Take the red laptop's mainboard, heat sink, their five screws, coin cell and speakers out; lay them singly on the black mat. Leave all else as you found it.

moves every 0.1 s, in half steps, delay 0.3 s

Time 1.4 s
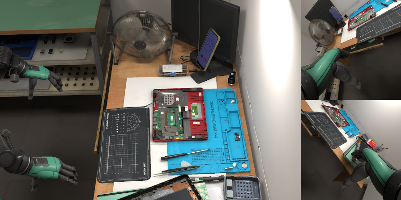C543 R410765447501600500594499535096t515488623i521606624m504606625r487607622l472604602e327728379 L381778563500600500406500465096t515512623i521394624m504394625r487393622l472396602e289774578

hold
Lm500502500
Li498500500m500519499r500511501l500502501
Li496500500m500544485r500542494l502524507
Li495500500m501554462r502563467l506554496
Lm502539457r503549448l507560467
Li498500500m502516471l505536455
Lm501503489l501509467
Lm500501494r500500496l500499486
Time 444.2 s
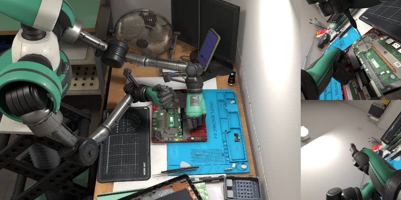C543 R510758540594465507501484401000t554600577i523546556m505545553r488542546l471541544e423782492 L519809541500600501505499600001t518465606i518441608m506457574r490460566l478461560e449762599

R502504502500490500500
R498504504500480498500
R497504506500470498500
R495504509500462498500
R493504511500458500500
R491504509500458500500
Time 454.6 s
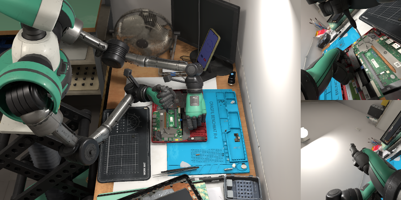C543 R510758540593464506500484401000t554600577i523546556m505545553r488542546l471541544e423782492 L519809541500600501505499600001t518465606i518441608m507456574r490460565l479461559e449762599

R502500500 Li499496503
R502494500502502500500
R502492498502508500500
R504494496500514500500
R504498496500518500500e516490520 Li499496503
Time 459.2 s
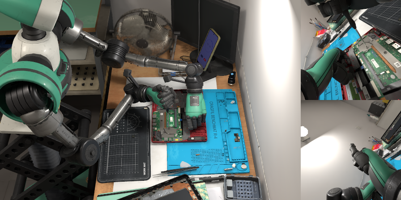C543 R510758540593465509503484401000t554600577i523546556m505545553r488542546l471541544e424782491 L519809541500600501505499600001t518465606i518441608m507456574r490460565l479461559e449762599

R493504511500458500500
R493504509500458500500 Li499498503
R491504509500458498500
R491504507500458498500
R491504507500458500500
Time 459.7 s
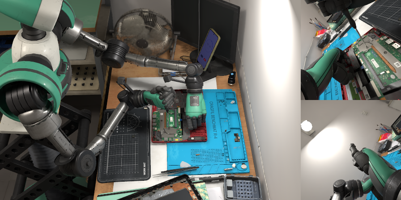C543 R508758544585465539535484408000t554600577i523546556m505545553r488542546l471541544e421782476 L519809541500600501505499600001t518465606i518441608m507456574r490460565l479461559e449762599

R490504505502458500500
R488504505502458498500
R488506505500458498500
R488506505500456500500
R488504503500456500500
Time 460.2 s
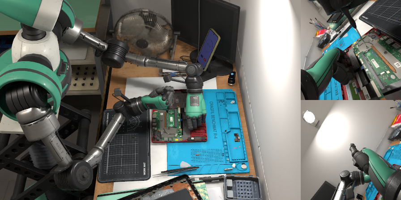C543 R505758546569464563563484424000t554600577i523546556m505545553r488542546l471541544e421779464 L519809541500600501505499600001t518465606i518441608m507457574r490460565l479461559e449762599

R488504501500458500500
R488504501500458500500
R490504499500458500500 Li499497503
R490504499500458500500
R490504499500458500500
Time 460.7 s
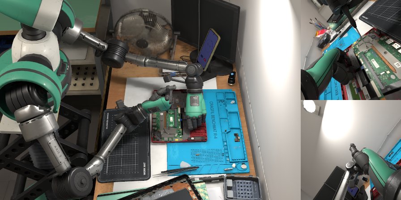C543 R500758548538465585587483454000t554600577i523546556m505545553r488542546l471541544e423769447 L519809541500600501505499600001t518465606i518441608m507457574r490460565l479461559e449762599

R490504497500458502500
R489504495500458502500
R489506495500458500500
R491506495500458500500
R491504495500458502500
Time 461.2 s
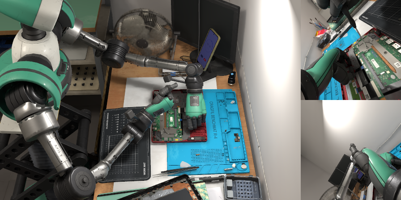C543 R496758548506465593598483488000t554600577i523546556m505545553r488542546l471541544e429759439 L519809541500600501505499600001t518465606i518441608m507457574r490460565l479461559e449762599

R491504493500458502500
R491504491500456502500
R493504491500456500500
R493504491500458500500
R493504491500458502500
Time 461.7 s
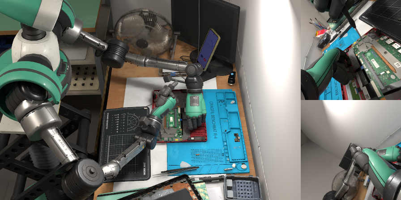C543 R492758547476465590597483519000t554600577i523546556m505545553r488542546l471541544e436750437 L519809541500600501505499600001t518465606i518441608m507457574r490460565l479461559e449762599

R495504490500458502500
R495506490500458502500
R495504488500458500500
R497504488500456500500
R497504488500456502500
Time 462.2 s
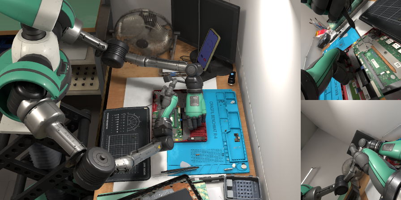C543 R489758543443465574582483555000t554600577i523546556m505545553r488542546l471541544e446742442 L519809541500600501505499600001t518465606i518441608m507457574r490460565l479461559e449762599

R499504488500458502500
R499504488500458502500
R499504488500456502500
R499504488500456502500
R501504488500458502500
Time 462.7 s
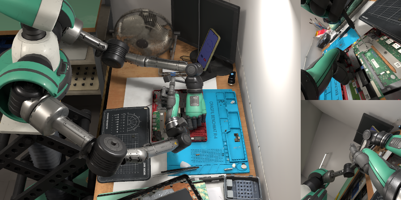C543 R487758539420466549557483581000t554600577i523546556m505545553r488542546l471541544e455740453 L519809541500600501505499600001t518465606i518441608m507457574r490460565l479461559e449762599

R503504490500462502500
R503504492500468502500
R502504496500480502500
R500504498500490502500
hold
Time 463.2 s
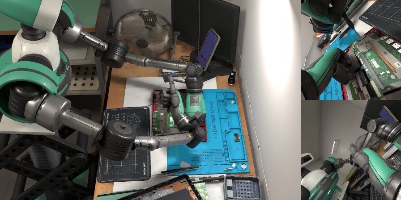C543 R486758535408466521527484595000t554600577i523546556m505545553r488542546l471541544e460741467 L519809541500600501505499600001t518465606i518441608m507457574r490460565l479461559e449762599

hold
R502504500
R502496500500500500500
R502490500500500502500
R502488502500504502500
R501494506500512502500
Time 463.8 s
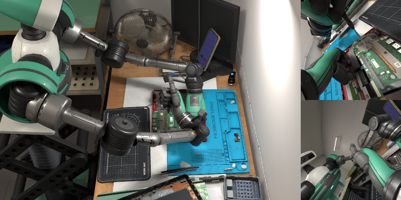C543 R486757535407466517523484596000t554600577i523546556m505545553r488542546l471541544e461741469 L519809541500600501505499600001t518465606i518441608m507457574r490460565l479461559e449762599

R501498510500528502500
R502500516500544502500
R506500520500562502500
R508498523500576500500
R513498525498586500500
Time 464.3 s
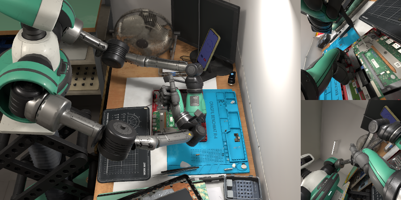C543 R486756537412465532540484590000t554600577i523546556m505545553r488542546l471541543e458740460 L519809541500600501505499600001t518465606i518441608m507457574r490460565l479461559e449762599

R515498525498590502500e428522421
R518500522500592502500e424538441 Li499496502
R522500520500592502500e420560464
R522500516498590502500e416582486
R521500512498586502500e415598513 Li499497503
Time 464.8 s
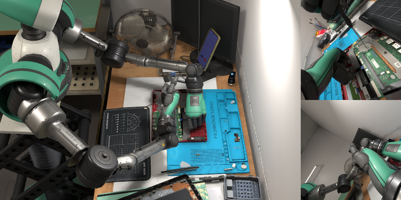C543 R491755546455464582589483542000t554600577i523546556m505545553r488542546l471541543e443745440 L519809541500600501505499600001t518465606i518441608m507457574r490460565l479461559e449761599

R523500508500584502500e414608541
R526500503502588502500e419610570
R528500497502592502500e429604596
R529502493500594504500e445590614
R527504489500594504500
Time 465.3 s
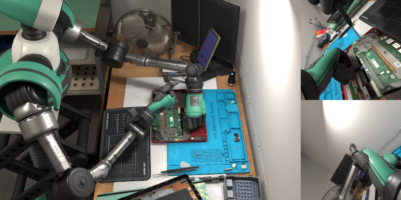C543 R499755549516464592596484477000t554600577i523546556m505545553r488542546l471541543e426762441 L519810541500600501505499600001t518465606i518441607m507457574r490460565l479461559e449762599

R525504485502594504500
R520502482502592502500
R520502480502592502500 Li499497504
R516502478502588502500e520500635
R510502481502576502500e539484607
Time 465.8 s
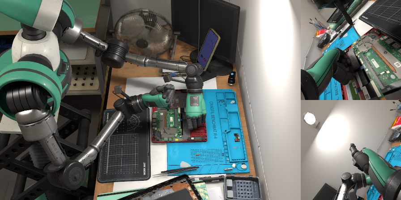C543 R507755544580464547545485412000t554600577i523546556m505545553r488542546l471541543e413785476 L519810541500600501505499600001t518465606i518441607m507457574r490460565l479461559e449762599

R506500483500562502500e549476571
R503500488500544502500e549476543
R501500494500526502500e538482518
R502502500502506500500
R502504504502492500500e508500483 Li499497503
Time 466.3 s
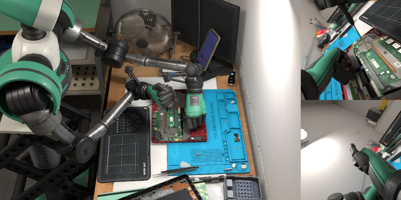C543 R510756538593464494488485402000t554600577i523546556m505545553r488542546l471541543e421782499 L519809541500600501505499600001t518465606i518441608m507457574r490460565l479461559e449762599

R500506504500486500500
R500504504500488500500
R500502502500492500500
hold
hold
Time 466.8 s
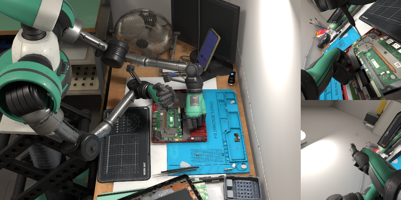C543 R510756538593464497491485401000t554600577i523546556m505545553r488542546l471541543e424781496 L519809541500600501505499600001t518465606i518441608m507457574r490460565l479461559e449762599

hold
R502504502500498500500
R502506502500494500500
R500506502500492500500 Li499496502
R500504502500492500500
R500504502500494500500
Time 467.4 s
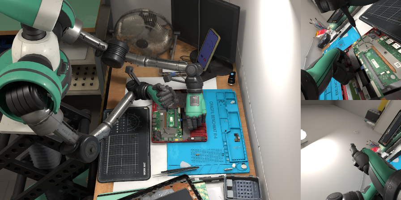C543 R510757539593464500494486401000t554600577i523546556m505545553r488542546l471541543e423781495 L519809541500600501505499600001t518465606i518441608m507457574r490460565l479461559e449762599

R500504502500496500500
R500504502500496502500 Li499497503
R502504502500494502500
hold
hold
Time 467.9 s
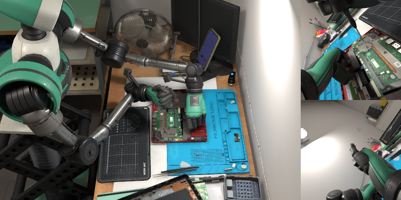C543 R510758539593464504499486401000t554600577i523546556m505545553r488542546l471541543e423782493 L519810541500600501505499600001t518465606i518441607m507457574r490460565l479461559e449762599

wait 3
R502504500500496500500
R502504502500488498500
R498504504500478498500 Li499497504
R497504508500468500500
R495504509500462500500
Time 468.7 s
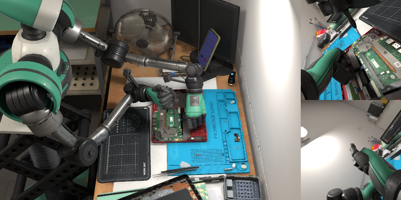C543 R510758540593465508503485401000t554600577i523546556m505545553r488542546l471541544e422782491 L519809541500600501505499600001t518465606i518441608m507457574r490460565l479461559e449762599

R493504509500458498500 Li499497503
R491504509500458498500
R491504509500458498500
R491504509500458500500
R491504509500458500500
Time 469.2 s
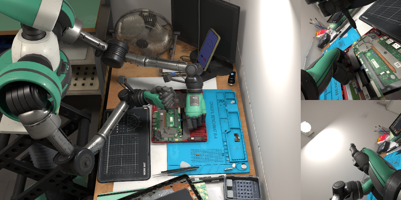C543 R508758543586464535532485407000t554600577i523546556m505545553r488542546l471541544e419783477 L519809541500600501505499600001t518465606i518441608m507457574r490460565l479461559e449762599

R491504507500458498500
R490504505502458498500
R488504505500458500500
R488504505500458500500
R488504503500458500500
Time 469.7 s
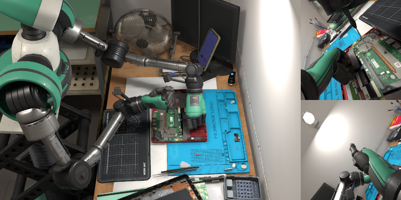C543 R505758546568464564563484424000t554600577i523546556m505545553r488542546l471541544e419779461 L519809541500600501505499600001t518465606i518441608m507457574r490460565l479461559e449762599

R488504503502456500500
R488504501502456500500
R490504501500458500500
R490504499500458500500
R490504499500458500500 Li499497502
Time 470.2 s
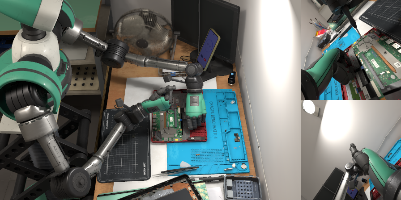C543 R501758548541464584586484451000t554600577i523546556m505545553r488542546l471541544e422770448 L519809541500600501505499600001t518465606i518441608m507457574r490460565l479461559e449762599

R490504497500458502500
R490506497500458502500
R490504497500458500500
R489504495500458500500
R489504495500458502500
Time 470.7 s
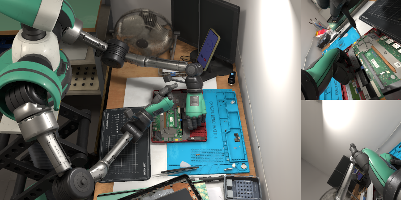C543 R497758548509465593597484484000t554600577i523546556m505545553r488542546l471541544e428760440 L519809541500600501505499600001t518465606i518441608m507457574r490460565l479461559e449762599

R491504493500458502500 Li499497503
R491504493500456502500
R491504493500456500500
R493506493500458500500
R493504491500458502500
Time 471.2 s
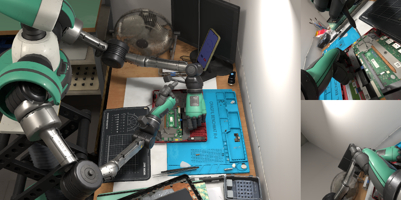C543 R492758547476465590597484520000t554600577i523546556m505545553r488542546l471541544e437749438 L519809541500600501505499600001t518465606i518441608m507457574r490460565l479461559e449762599

R493504491500458502500
R495504490502458502500
R495504490502458502500
R495504488500456502500
R495504488500456500500
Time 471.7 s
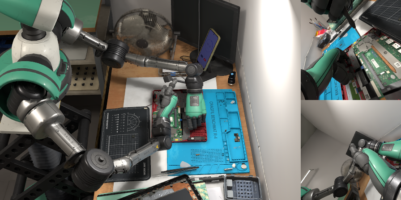C543 R489758544445465576583484553000t554600577i523546556m505545553r488542546l471541544e446742442 L519809541500600501505499600001t518465606i518441608m507457574r490460565l479461559e449762599

R497504488500456500500
R499504488500458502500
R499504488500458502500
R499504488500456502500
R501504488500456502500
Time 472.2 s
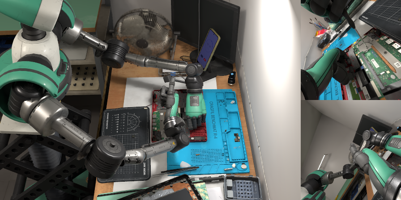C543 R486758540421466552559484579000t554600577i523547556m505545553r488542546l471541544e454740453 L519809541500600501505499600001t518465606i518441608m507457574r490460565l479461559e449762599

R501504490500462502500
R501504492500470502500
R502502496500478502500
hold
R500504500
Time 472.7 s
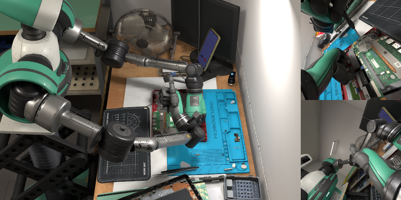C543 R486758536409466523530485594000t554600577i523547556m505545553r488542546l471541544e460741467 L519809541500600501505499600001t518465606i518441608m507457574r490460565l479461559e449762599

hold
hold
R502494500
R502488500500502502500 Li499497503
R502488502502510502500 Li499497504
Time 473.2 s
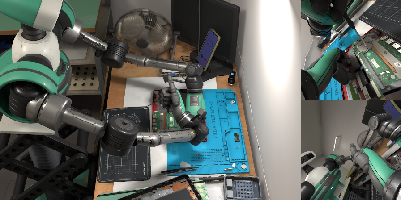C543 R486758535407466517523485596000t554600577i523547556m505545553r488542546l471541544e461741469 L519809541500600501505499600001t518465606i518441608m507457574r490460565l479461559e449762599

R501494506502520502500
R501500512500536502500
R504500518500552502500
R508500521500568500500
R511498525500582500500
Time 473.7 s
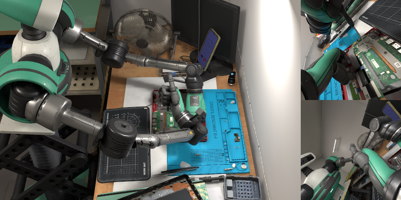C543 R486756537410465525532484593000t554600577i523546556m505545553r488542546l471541543e459740462 L519809541500600501505499600001t518465606i518441608m507457574r490460565l479461559e449762599

R515498525500590502500 Li499496503
R516498522500592502500e425530431
R520500520498590502500
R522500518498590502500
R521500514500588502500
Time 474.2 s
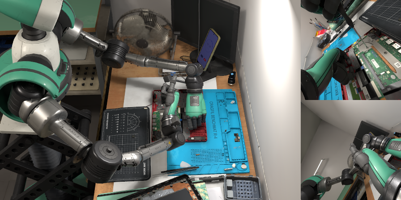C543 R489755545443464574582483555000t554600577i523546556m505545553r488542546l471541543e444744441 L519809541500600501505499600001t518465606i518441608m507457574r490460565l479461559e449762599

R521500508500586502500e410606529
R524500504500586502500e413610557
R528500501502588502500e422608586
R530500495502592502500e433598609
R529502491500594504500e448580628 Li499496502
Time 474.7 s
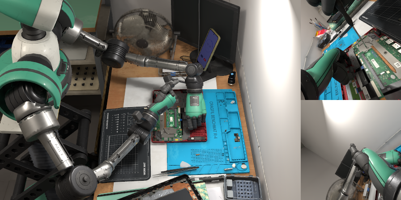C543 R497755549509464593597484484000t554600577i523546556m505545553r488542546l471541543e423766443 L519809541500600501505499600001t518465606i518441608m507457574r490460565l479461559e449762599

R527502487500594504500e464562638
R523502486502594502500e481544649
R520502480502594502500e497526649
R518502478502592502500e512506643
R512502479502582502500e534490617
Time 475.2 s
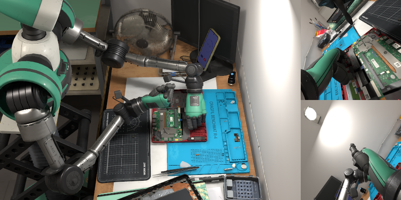C543 R506755546572464560558484420000t554600577i523546556m505545553r488542546l471541543e412784473 L519810541500600501505499600001t518465606i518441607m507457574r490460565l479461559e449762599

R506502483502570502500e553478585 Li499497503
R503500488500552502500e556476553
R503498492500536502500e547478529
R502500496502516500500e531486507
R502504500502498500500 Li499497504
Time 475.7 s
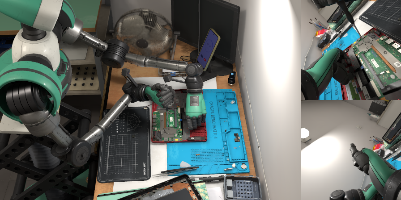C543 R509756539593464500494485401000t554600577i523546556m505545553r488542546l471541543e420782498 L519810541500600501505499600001t518465606i518441607m507456574r490460565l479461559e449762599

R502504504500488500500
R500504504500486502500e498504476
R500502504500490500500
hold
hold
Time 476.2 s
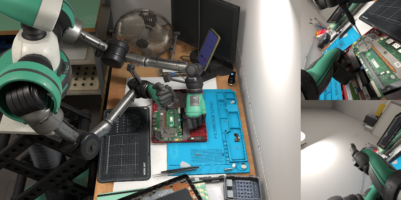C543 R509756538593464495489485402000t554600577i523546556m505545553r488542546l471541543e423781496 L519809541500600501505499600001t518465606i518441608m507457574r490460565l479461559e449762599

hold
R502504502500496500500
R504508502500494500500
R504508502500492500500
R502506504500492500500
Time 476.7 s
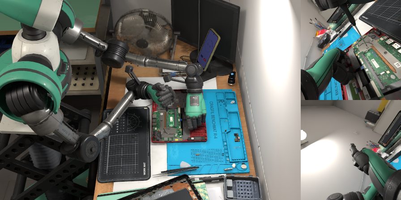C543 R510756539593464499493485401000t554600577i523546556m505545553r488542546l471541543e423781495 L519809541500600501505499600001t518465606i518441608m507457574r490460565l479461559e449762599

R500504504500494500500 Li499496503
R500504502500496502500
R502502500500496502500
R502502500500494500500
hold
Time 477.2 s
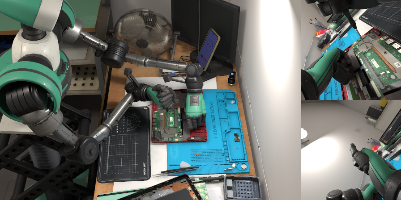C543 R510758540593463503498485401000t554600577i523546556m505545553r488542546l471541543e423782494 L519809541500600501505499600001t518465606i518441608m507457574r490460565l479461559e449762599

hold
hold
R502498500
R502494500500502500500
R502492496500508500500
R501494492500514500500
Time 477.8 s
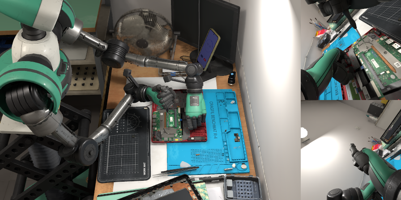C543 R510758540593464506501485401000t554600577i523546556m505545553r488542546l471541543e422782492 L519809541500600501505499600001t518465606i518441608m507457574r490460565l479461559e449762599

R501498494500516500500e514492517
R502500496500514500500
R502500500500506500500
R502502500500498500500
R502502502500492500500
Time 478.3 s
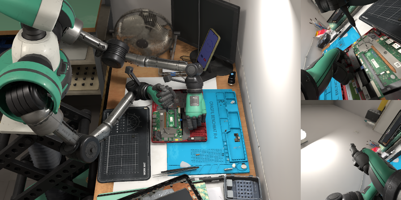C543 R510756538593464498492485401000t554600577i523546556m505545553r488542546l471541543e424781495 L519809541500600501505499600001t518465606i518441608m507457574r490460565l479461559e449762599

R502504502500492500500
R500504502500492500500
R500504502500492500500
R500504502
R502504502500494500500
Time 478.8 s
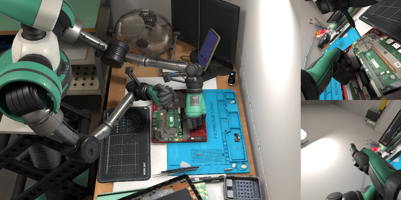C543 R510757539593463501495485401000t554600577i523546556m505545553r488542546l471541543e424781494 L519809541500600501505499600001t518465606i518441608m507457574r490460565l479461559e449762599

R502504502 Li500497502
R500504502500496500500e503500490
Li499497502
R502504500500498500500
Li499497503
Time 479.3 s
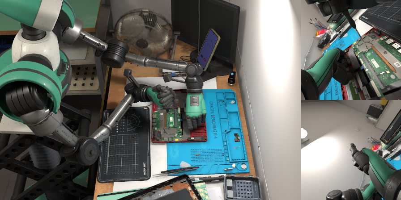C543 R510758539593464505500486401000t554600577i523546556m505545553r488542546l471541544e424782492 L519809541500600501505499600001t518465606i519441608m507456574r490460565l479461559e449762599

hold
R500504500500500500500 L500512502
R502504500
R504504500500498500500
R502504502500492500500
R500504504500484500500
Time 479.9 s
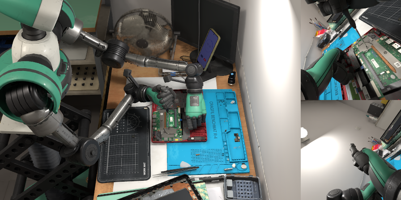C543 R510758539593464506501485401000t554600577i523546556m505545553r488542546l471541544e424782491 L519810541500600501505499600001t518465606i518441607m507456574r490460565l479461559e449762599

R497504506500472498500
R495504509500464498500 Li499497504
R493504511500460498500
R493504511500458500500
R493504509500458500500
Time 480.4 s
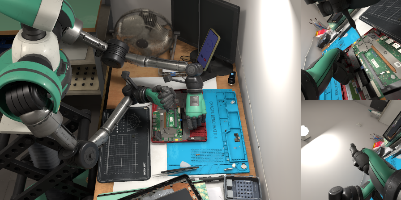C543 R510758541592464516511485402000t554600577i523546556m505545553r488542546l471541544e423782487 L519810541500600501505499600001t518465606i518441607m507456574r490460565l479461559e449762599

R491504509500458498500
R491504509500458498500
R491504507500456500500
R490504505500456500500
R488504505500458500500
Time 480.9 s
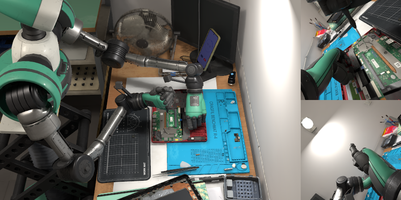C543 R507758545579464550548485413000t554600577i523546556m505545553r488542546l471541544e421781468 L519809541500600501505499600001t518465606i518441608m507457574r490460565l479461559e449762599

R488506505500458500500
R488504505500458500500
R488504503500458500500 Li499496503
R488504503502458500500
R488506501502456500500
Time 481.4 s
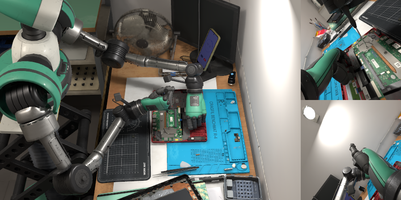C543 R503758547556464575575484436000t554600577i523546556m505545553r488542546l471541544e422774454 L519809541500600501505499600001t518465606i518441608m507457574r490460565l479461559e449762599

R488506499500456500500
R488506499500458500500
R490506499500458502500
R490506497500458502500
R489506495500458502500
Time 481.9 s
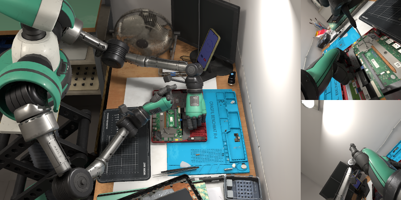C543 R498758548525464590593484467000t554600577i523546556m505545553r488542546l471541544e426764443 L519809541500600501505499600001t518465606i518441608m507457574r490460565l479461559e449762599

R489506495500458500500
R489506495500458502500
R491504493500458502500
R491504493500458502500 Li499496503
R491504493500458502500
